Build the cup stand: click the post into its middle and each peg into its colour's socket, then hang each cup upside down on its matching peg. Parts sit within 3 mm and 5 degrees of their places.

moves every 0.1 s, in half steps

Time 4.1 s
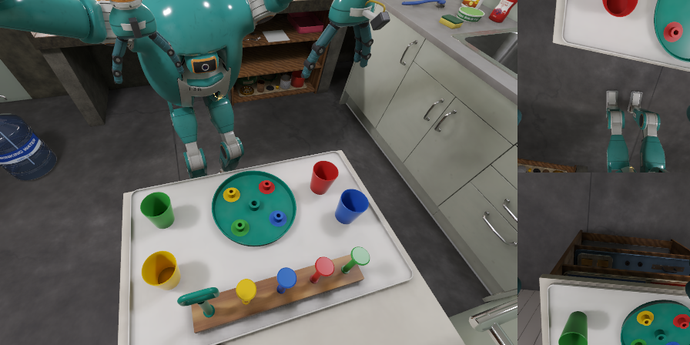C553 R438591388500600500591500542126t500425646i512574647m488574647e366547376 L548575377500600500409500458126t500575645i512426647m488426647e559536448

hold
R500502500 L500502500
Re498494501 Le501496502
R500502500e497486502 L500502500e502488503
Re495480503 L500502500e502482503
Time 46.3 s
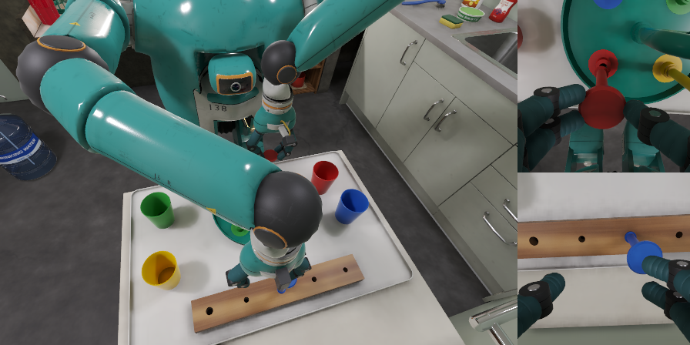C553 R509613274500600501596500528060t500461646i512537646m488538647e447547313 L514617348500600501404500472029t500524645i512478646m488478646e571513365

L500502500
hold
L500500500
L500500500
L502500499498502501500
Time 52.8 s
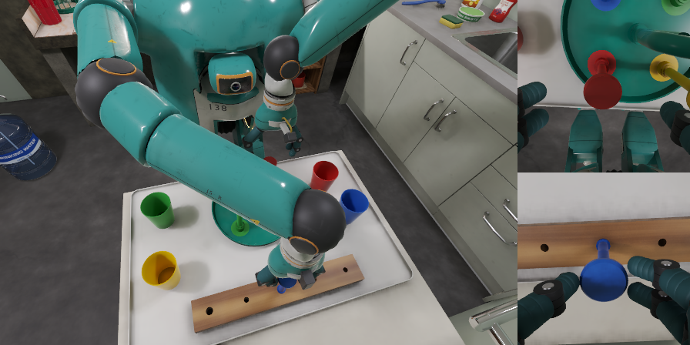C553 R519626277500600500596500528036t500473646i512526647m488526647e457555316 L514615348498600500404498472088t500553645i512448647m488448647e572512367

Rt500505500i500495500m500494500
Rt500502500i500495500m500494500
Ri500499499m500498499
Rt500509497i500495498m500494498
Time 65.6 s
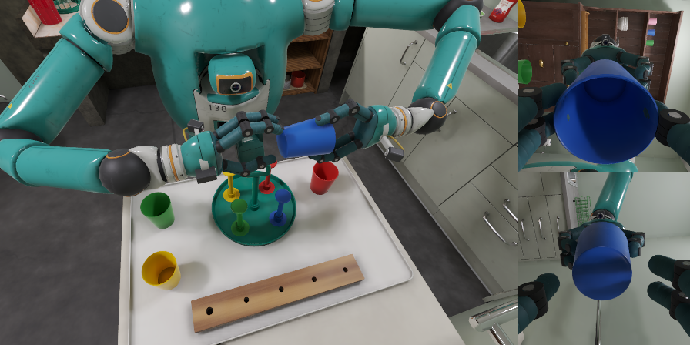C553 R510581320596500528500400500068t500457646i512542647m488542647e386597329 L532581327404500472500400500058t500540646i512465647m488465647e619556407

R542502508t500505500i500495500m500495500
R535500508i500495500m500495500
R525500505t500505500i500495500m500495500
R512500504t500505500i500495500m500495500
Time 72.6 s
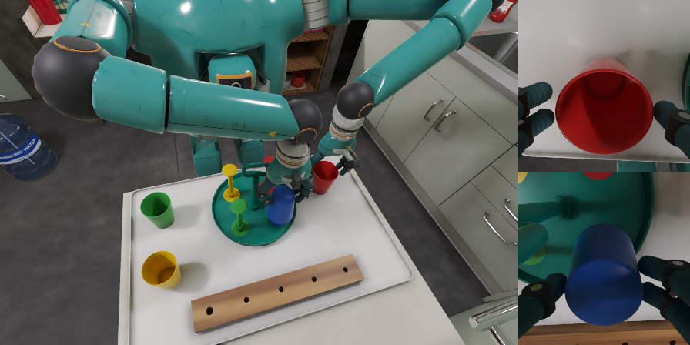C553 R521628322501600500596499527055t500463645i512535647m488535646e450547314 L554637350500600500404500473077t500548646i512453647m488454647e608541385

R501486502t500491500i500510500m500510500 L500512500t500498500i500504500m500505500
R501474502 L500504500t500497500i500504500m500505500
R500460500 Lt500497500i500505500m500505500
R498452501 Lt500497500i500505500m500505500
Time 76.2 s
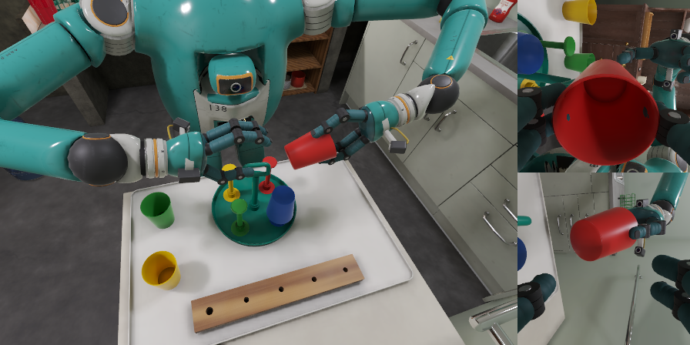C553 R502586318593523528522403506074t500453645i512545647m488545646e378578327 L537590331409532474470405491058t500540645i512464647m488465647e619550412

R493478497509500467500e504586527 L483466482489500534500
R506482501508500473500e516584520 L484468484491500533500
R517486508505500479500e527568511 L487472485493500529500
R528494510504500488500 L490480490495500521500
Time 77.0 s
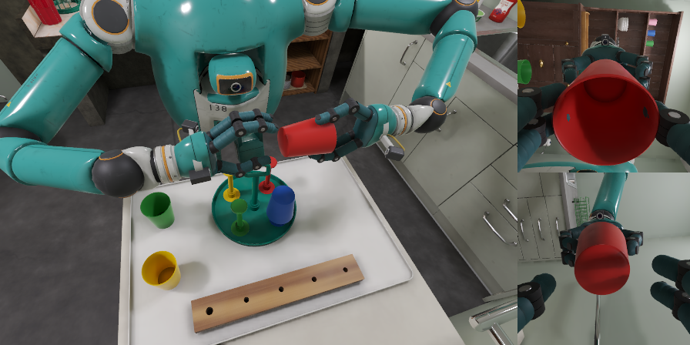C553 R507581319596500528500400499074t500453645i512545647m488545646e384597330 L532580327404500471500400500058t500540645i512464647m488465647e620559408

hold
R500500500
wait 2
R500498500
hold
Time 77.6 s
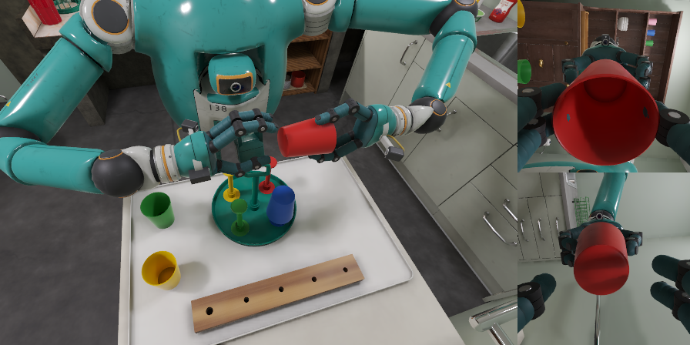C553 R507581319596500528500400500074t500453645i512545647m488545646e384597330 L532581327404500472500400500058t500540645i512464647m488465647e620560408

hold
hold
R511500502498500501500t500505500i500495500m500495500
R524502503499500503500
R538502506499500503500t500505500i500495500m500495500
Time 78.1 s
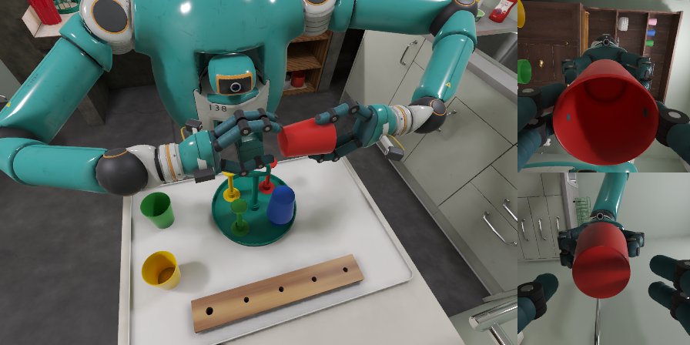C553 R509581320596501528501400500069t500457645i512542647m488542646e386596328 L532581327404500471500400500058t500540645i512464647m488465647e620560408

R544502508499502503500t500505500i500495500m500495500
R537500508t500505500i500495500m500495500
R525500507t500505500i500495500m500495500
R511500505t500505500i500495500m500495500
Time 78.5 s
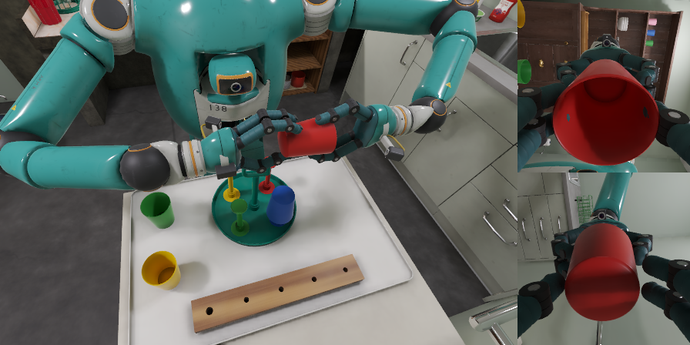C553 R517581321596502527502400500058t500462645i512537647m488537646e392595325 L532581327404500472500400500058t500540645i512464647m488465647e620560408

Rt500505500i500495500m500495500
R500500500t500500501i500495500m500495500
Rt500499500i500495500m500495500
Ri500499500m500499500
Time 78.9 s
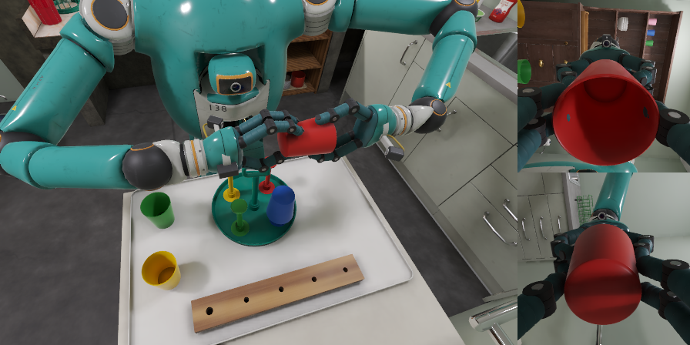C553 R518581321596502527502400500052t500463646i512532647m488532647e392595325 L532581327404500472500400500058t500540645i512464647m488465647e620560408

Rt500506499i500499500m500499500
Rt500510498i500497499m500497499 Lt500492499i500506499m500506499
Rt500513498i500494499m500494499 Lt500497500i500502500m500502500
Rt500511498i500493499m500493499 L500500500499500498500t500501500i500499500m500499500
Ri500492498m500492498 Lt500502500i500498500m500498500
Lt500503500i500497500m500497500
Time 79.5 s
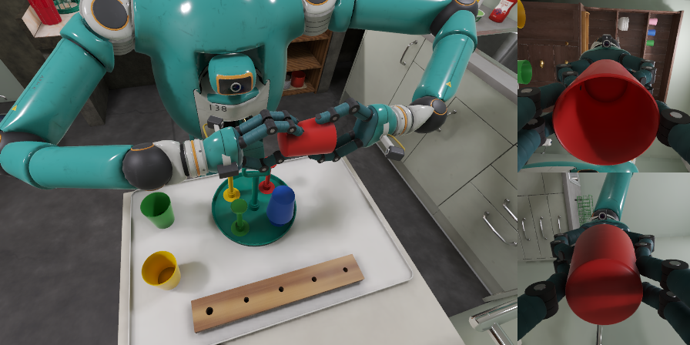C553 R518581321596502527502400500049t500466645i512532647m488532646e392595325 L532581327404500472500400500061t500542645i512463647m488464647e620559408

Lt500504500i500496500m500495500
R497500499i500492499m500492499 Lt500512500i500487500m500486500
R486500497499500503500 L508500502i500486500m500485500
R476502497497500507500e478476503 L519500506t500507500
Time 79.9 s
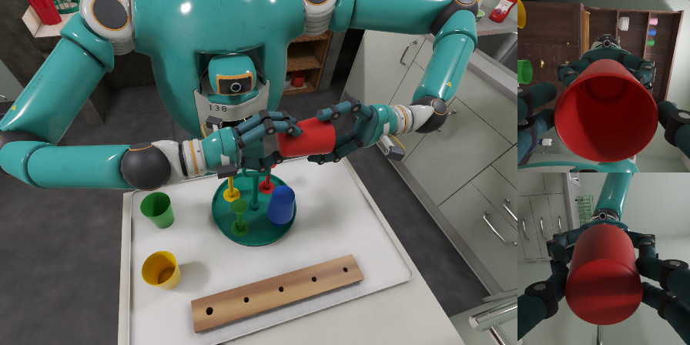C553 R517581321596503527503400500049t500466645i512532646m488532646e391594325 L533581327404500471499400500081t500551646i512453647m488453647e620559408

R479506505496500515500 L530500511
R489508515493498525500 L540500512
R495512521491498533500 L547500512
R499512523491500536500 L548500513
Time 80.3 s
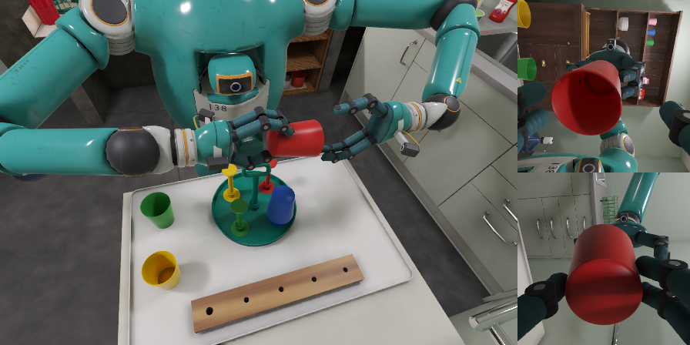C553 R513583324594520528520402505049t500466645i512532647m488532646e386580322 L541581329404500471499400500088t500553646i512448647m488448647e620557413

R499512523489500537500 L541500513
R499514523489500537500 L530500508
R500514524491500536500 L521500505
R500514524491500536500e531420486 L518500505
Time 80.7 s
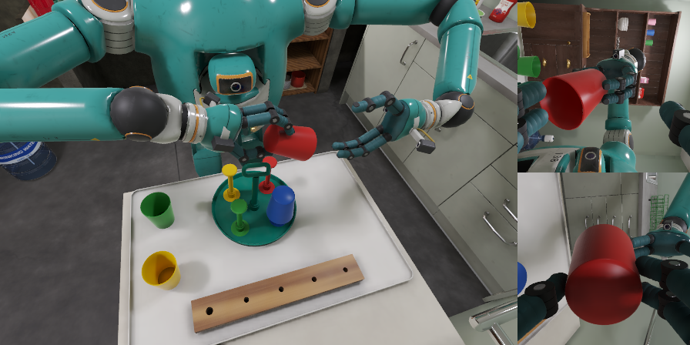C553 R513587329585547525545412513049t500466645i512532647m488532646e389560319 L548581331404500471499400500088t500553646i512448647m488448647e621556417

R500514524489500537500e538424488 L523500506
R501512523489500537500 L527500508
R501510523489500537500 L523498509
R501516523491500536500 L518502505501500502500
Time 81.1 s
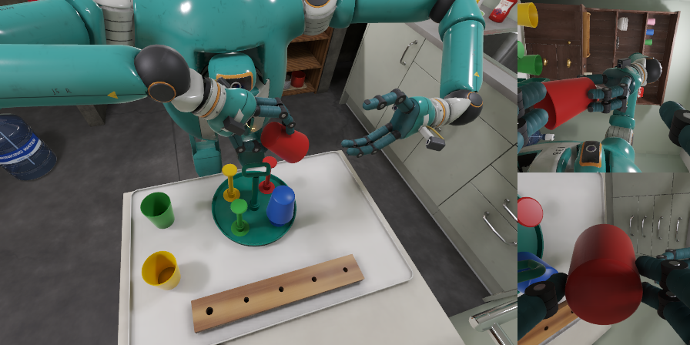C553 R513590334569570520567429520049t500466645i512532647m488532646e399546316 L553581333404500472499400500088t500553646i512448647m488448647e621555419

R500514522491500533500 L519500504
R501512519492500530500 L525500507
R503508515493500522500 L530500508
R502506511496500515500 L533498509
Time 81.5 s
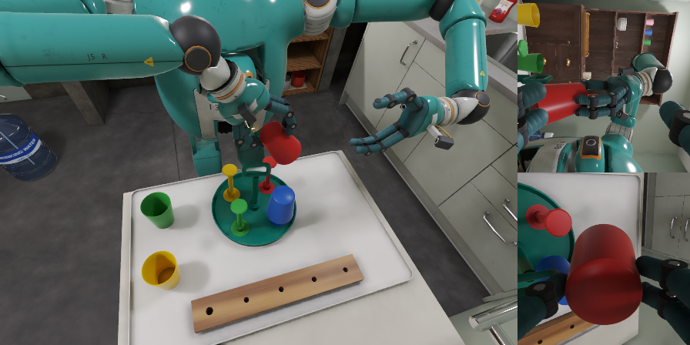C553 R513593338552584515581446524049t500466645i512532647m488532646e410538315 L559581334404500471500400500088t500553646i512448647m488448647e621554421

R500506510496500515500 L527500508
R498508511495500521500 L518500505
R500512514492500527500 L509500503
R500516517491498533500e567464505
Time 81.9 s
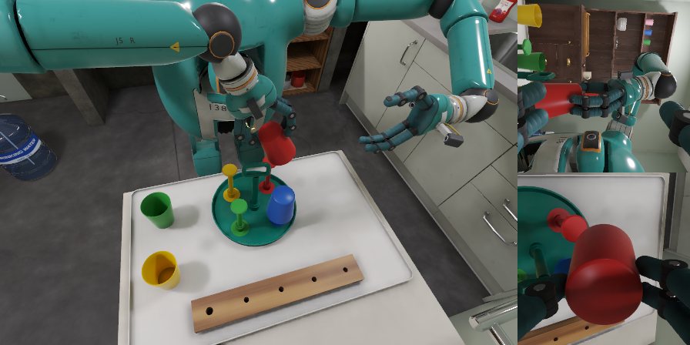C553 R512595340538592511588460525049t500466645i512532647m488532646e419534315 L563581336404500471500400500088t500553646i512448647m488448647e621554423

R497518517489500534500
R493520515489500534500
R492520513489500534500
R494518509492500530500
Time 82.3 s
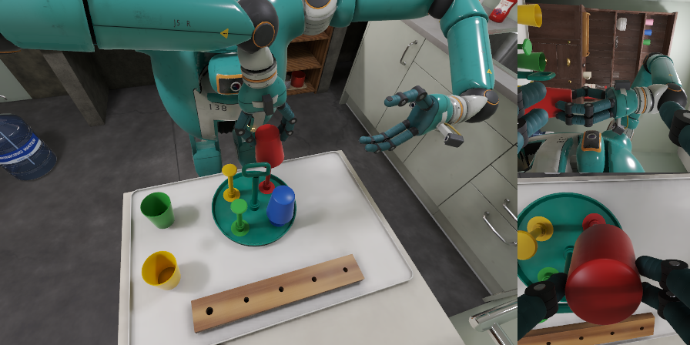C553 R511599344513599503595487528049t500466645i512532647m488532646e435527317 L563581336404500471500400500088t500553646i512448647m488448647e621554423

R495514506494500523500
R496508505496500515500
R498504504497500509500
R498502501499500503500
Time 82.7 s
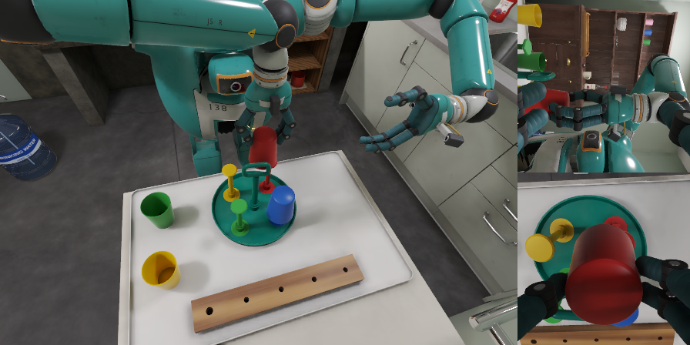C553 R510602345499600500596501528049t500466645i512532647m488532646e442526319 L563581336404500471500400500088t500553646i512448647m488448647e621554423

hold
hold
R512510504
R523520509502500499500
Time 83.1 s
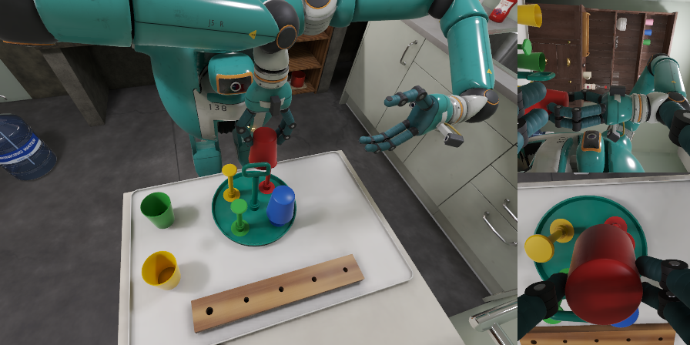C553 R510603345500600500596500528049t500466645i512532647m488532646e443527319 L563581336404500471500400500088t500553646i512448647m488448647e621554423

R524534510e529514500
R520546508501500497500e529518500
R512562504
R504572502
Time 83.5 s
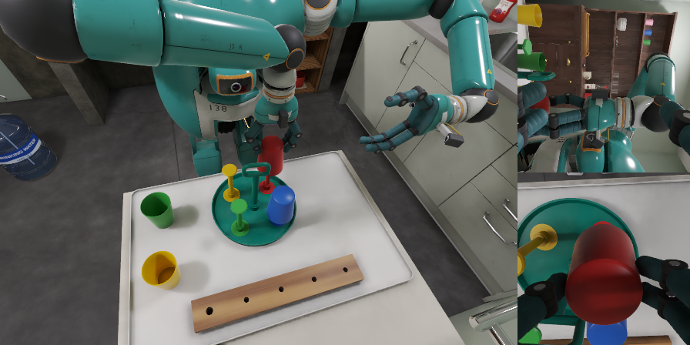C553 R515613347501600501596499528049t500466645i512532647m488532646e449532318 L563581336404500471500400500088t500553646i512448647m488448647e621554423

R498572501
R500562500
R500542500
R500524500
